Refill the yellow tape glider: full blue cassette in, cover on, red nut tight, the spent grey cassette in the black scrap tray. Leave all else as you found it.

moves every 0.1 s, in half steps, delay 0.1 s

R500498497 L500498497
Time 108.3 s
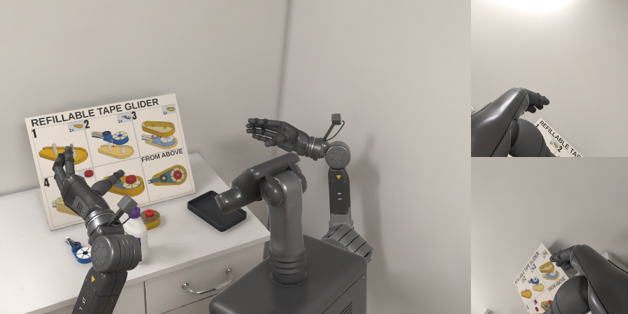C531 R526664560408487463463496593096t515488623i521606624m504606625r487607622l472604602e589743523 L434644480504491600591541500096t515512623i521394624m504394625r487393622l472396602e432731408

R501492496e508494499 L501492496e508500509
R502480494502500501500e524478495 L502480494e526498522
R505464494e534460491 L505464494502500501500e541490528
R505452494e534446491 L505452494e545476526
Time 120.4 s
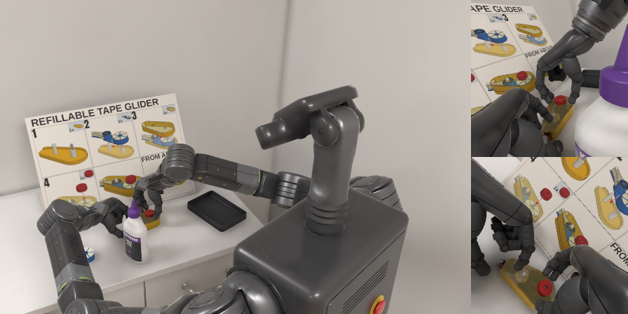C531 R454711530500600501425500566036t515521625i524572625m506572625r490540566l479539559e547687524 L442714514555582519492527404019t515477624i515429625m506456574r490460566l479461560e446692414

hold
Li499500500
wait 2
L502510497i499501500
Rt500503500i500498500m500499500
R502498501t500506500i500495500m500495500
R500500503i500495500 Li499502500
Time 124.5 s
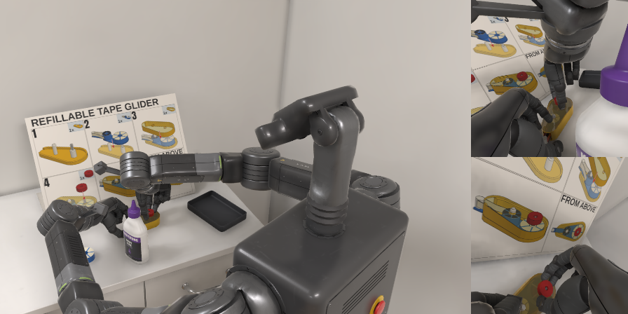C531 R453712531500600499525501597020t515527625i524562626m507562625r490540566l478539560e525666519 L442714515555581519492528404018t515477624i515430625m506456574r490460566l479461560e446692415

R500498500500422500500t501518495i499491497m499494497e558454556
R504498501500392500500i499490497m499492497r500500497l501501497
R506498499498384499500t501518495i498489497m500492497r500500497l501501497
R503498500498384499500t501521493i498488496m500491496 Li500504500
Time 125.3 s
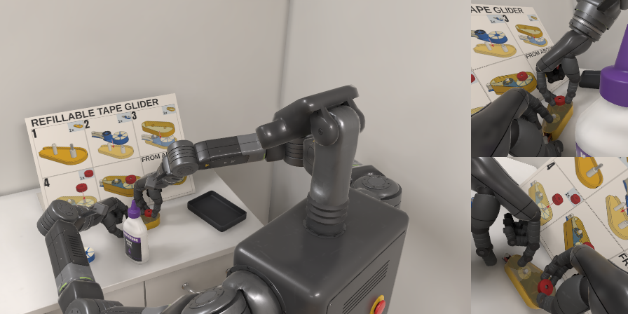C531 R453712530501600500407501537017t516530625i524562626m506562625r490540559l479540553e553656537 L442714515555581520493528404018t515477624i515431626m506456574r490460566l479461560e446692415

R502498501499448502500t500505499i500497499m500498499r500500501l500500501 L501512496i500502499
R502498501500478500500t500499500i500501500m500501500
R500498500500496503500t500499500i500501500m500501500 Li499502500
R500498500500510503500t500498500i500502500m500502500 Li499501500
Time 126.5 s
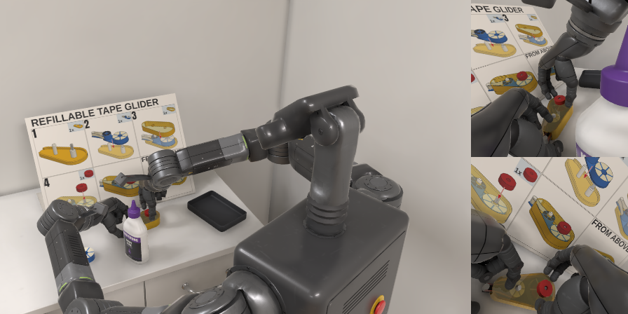C531 R453712531499600499471500596036t516521625i524574625m506571625r490540563l478539558e539653531 L442714515555582519492528404019t515477624i515430625m506456574r490460566l479461560e446692415

R500498497501596498500t500506500i500497500m500495500r500500503
R501498496500554497500i500495500
Rt500506500 Li498501500
Rt500505500i500495500m500495500
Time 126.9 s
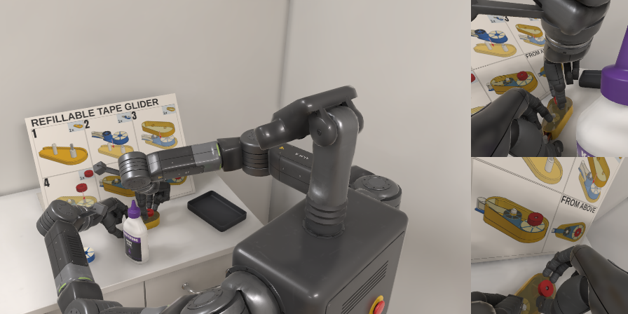C531 R453711531500600500526500597026t516527625i524569625m506567625r490540566l479539559e524656520 L442714515555581519492528404019t515477624i515429625m506456574r490460566l479461560e446692415

Rt499505500i500495500m500495500
Rt499500499i500495500m500495500
Ri500495500m500499500
Rt500506499i500499500m500498499
Rt501515497i499496499m500495498r500500498l500500499 Li500502499
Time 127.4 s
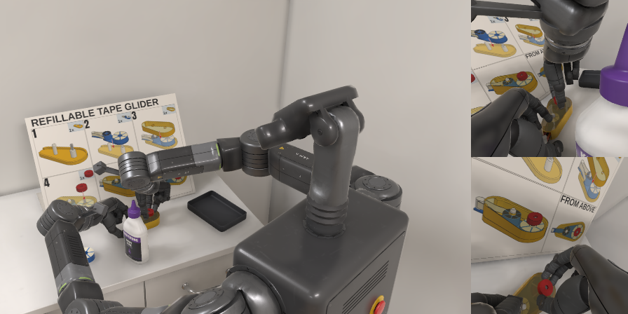C531 R453711531500600500526500597022t515527624i524564626m506563626r490540566l479539559e524656520 L442714515555581519492528404019t515477624i514429626m506456574r490460566l479461560e446692415

Rt502520495i499495498m500493497r500500497l501500497
Rt501518495i499494498 Li500503499
Rt501516495i499493498m500492497r500500497
Rt501515496r500500497l501501498
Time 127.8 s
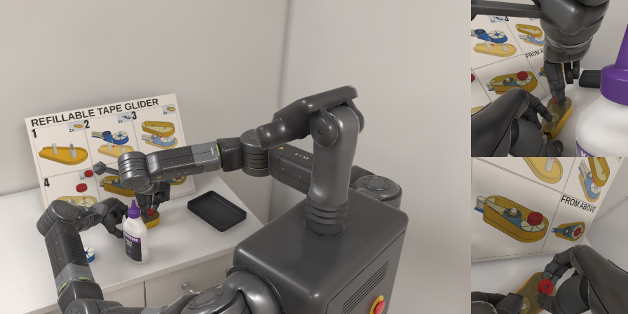C531 R453711531500600500525500597018t515530625i524564625m506563625r490540563l479539557e524656520 L442714515555581519492528404019t515477624i515428625m506456574r490460566l479461560e446692415

R503498500502498501500t501514496l501501498 L502512497
R503498500502464501500i499494498m500493497r500500497l500500498 Li500504500
R502500501500418500500r500500497l500500498
R502500501498390499500l500500498 Li500505500
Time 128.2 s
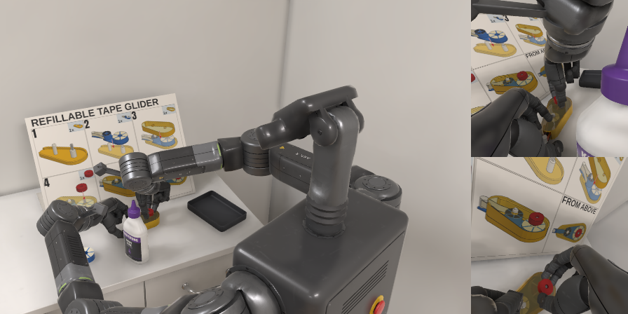C531 R453711531500600501508499600018t516530625i524564625m506563625r490540560l479540554e530654525 L442714515555581519492528404019t515477624i515429625m506456574r490460566l479461560e446692415

R503498500500384500500 Li499505500
R503498500499384502500t500516495i499493498m500492497r500501498l500501498
R501500498499386502500t500518495i499492498 L504512495
R501498498499394502500i499491498m500491497
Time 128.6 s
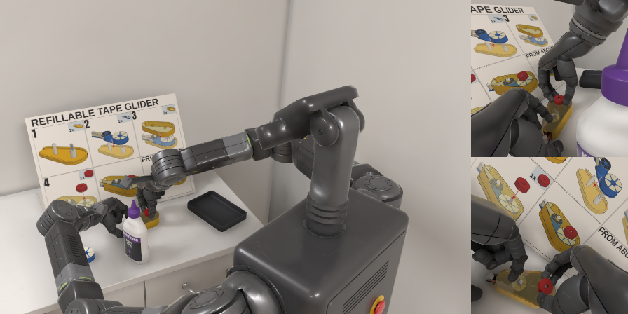C531 R453712531500600500433500574018t516531624i524564625m506563625r491540558l479540552e548652535 L442714515555581520493528404019t515477624i515430626m506456574r490460566l479461560e446692415

R502500497499404502500r499501499l500501499e542474517
R500500497499418502500t500513496i499493498m499493497e520456507
R498498499499448502500t500504499i499498499m500497499r500501500
R498498499499478502500t500499500i500501500m500501500r501499501l500499501
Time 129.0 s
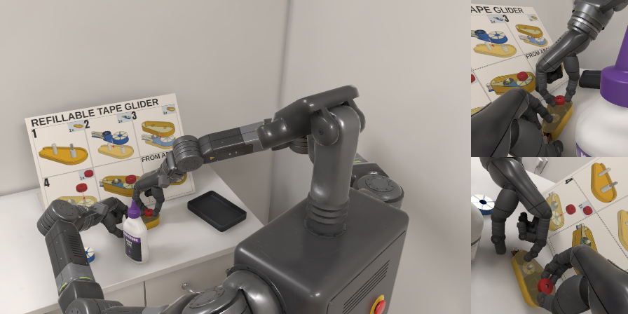C531 R454711531500600500403500523018t516531625i524564626m506563625r490541556l478541551e554647537 L442714515555582519493528404018t515477624i515430626m506456574r490460566l479461560e446692415

R501500498500498500500t500499500i500502500
R501500498500508500500t500499500i500502500m500502500 Li500503499
R501500498498536499500t500498500i500503500m500503500
R501498498498564499500t500494500i500505500m500506500r500500501l501500501e482498494
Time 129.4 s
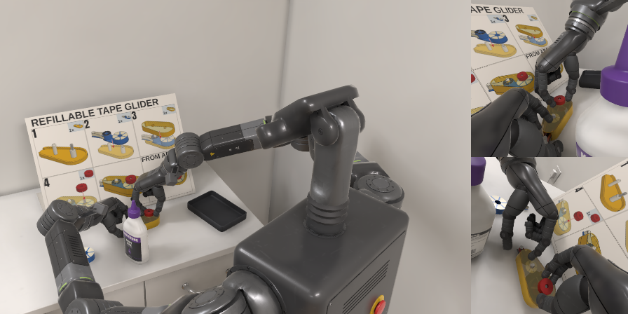C531 R454712531499600500401499516022t516529625i524566625m506565626r491540557l478540552e554646537 L442714515555581519493528404018t515477624i515430626m506456574r490460566l479461560e446692415

R500498497500584500500t499491500i500506500m500507500r499500503l501498502
R498498499502600501500t499491499i500504500m500505500r499499504l501499505 Li500503500
R498498499503610500500t499495499i500501500m500503500r499501505
R498498499503616500500t499500500r500501504l500500503 Li500503500
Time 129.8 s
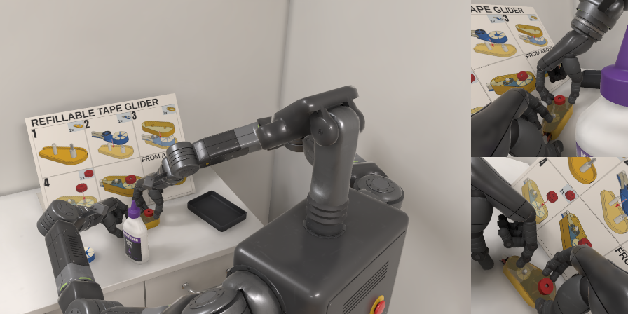C531 R454712531499600499432500573037t515520624i524572625m506572625r490540561l479539555e544646533 L442714515555582519493528404019t515477624i515430625m506456574r490460566l479461560e446692414

R498498499501618498500t500502500r500501503l500500502
R500498500501616498500r500500502l500500502
R502498497501604498500t500504500i500496500m500496500r500500502l500500503
R502498497501564498500t500505500i500495500m500495500l500500502
